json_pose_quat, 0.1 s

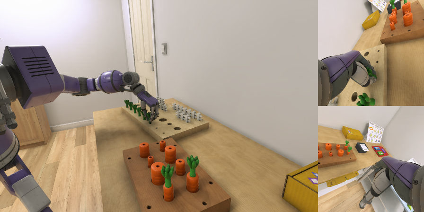R 355 16 282, 0 0 -100, 100 0 0, 96, tips 15 -12 123, 21 106 124, 4 106 125, -13 107 122. L 301 559 61, 0 0 -100, -100 -8 0, 5, tips 15 -34 124, 24 -53 125, 6 -54 125, -10 -40 64. Base. Camera 781 -59 391, -53 78 -32, 84 55 -5
{"right": {"position": [0.355, 0.016, 0.282], "rotation": [0.001, 0.707, 0.707, 0.000], "gripper": 0.096, "thumb": [0.015, -0.012, 0.123], "index": [0.021, 0.106, 0.124], "middle": [0.004, 0.106, 0.125], "ring": [-0.013, 0.107, 0.122]}, "left": {"position": [0.301, 0.559, 0.061], "rotation": [0.000, 0.734, -0.679, 0.002], "gripper": 0.005, "thumb": [0.015, -0.034, 0.124], "index": [0.024, -0.053, 0.125], "middle": [0.006, -0.054, 0.125], "ring": [-0.010, -0.040, 0.064]}, "base": [0.000, 0.000, 0.000]}

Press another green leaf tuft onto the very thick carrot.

{"left": {"position": [0.313, 0.545, 0.084], "gripper": 0.000, "thumb": [0.017, -0.046, 0.120], "index": [0.022, -0.046, 0.122], "middle": [0.005, -0.048, 0.122], "ring": [-0.010, -0.040, 0.061]}}
